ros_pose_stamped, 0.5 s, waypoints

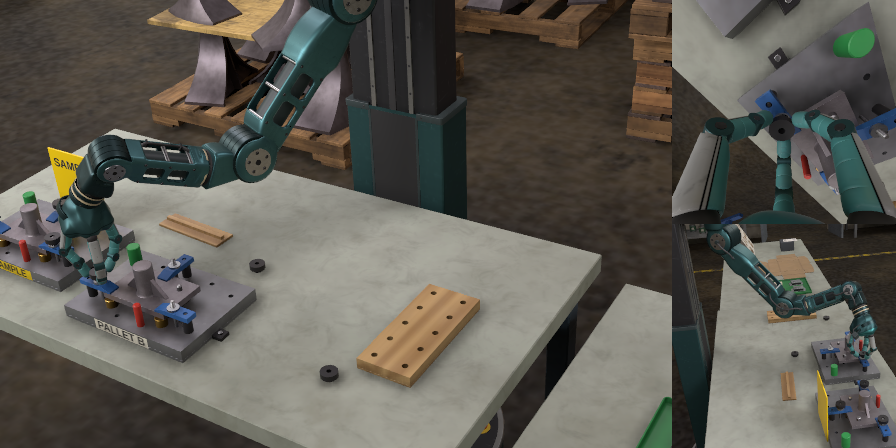R 548 -262 89, 0 0 -100, -44 90 0, 29, tips 0 -24 153, 17 10 153, -21 12 152. Base. Camera 1514 1020 1080, -68 -51 -52, -56 82 -8
pose: {position: {x: 0.5485, y: -0.2625, z: 0.0886}, orientation: {x: 0.223, y: -0.975, z: -0.002, w: 0.001}}
gripper: {position: 0.0294}
thumb: {thumb_x: 0.0000, thumb_y: -0.0242, thumb_z: 0.1525}
index: {index_x: 0.0174, index_y: 0.0100, index_z: 0.1526}
middle: {middle_x: -0.0214, middle_y: 0.0123, middle_z: 0.1525}
base: {forward: 0.0000, left: 0.0000, turn_left: 0.000}

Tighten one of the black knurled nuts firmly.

pose: {position: {x: 0.5505, y: -0.2623, z: 0.0888}, orientation: {x: -0.341, y: -0.940, z: -0.001, w: -0.002}}
gripper: {position: 0.0108}
thumb: {thumb_x: 0.0000, thumb_y: -0.0102, thumb_z: 0.1471}
index: {index_x: 0.0021, index_y: 0.0009, index_z: 0.1438}
middle: {middle_x: -0.0023, middle_y: 0.0017, middle_z: 0.1435}
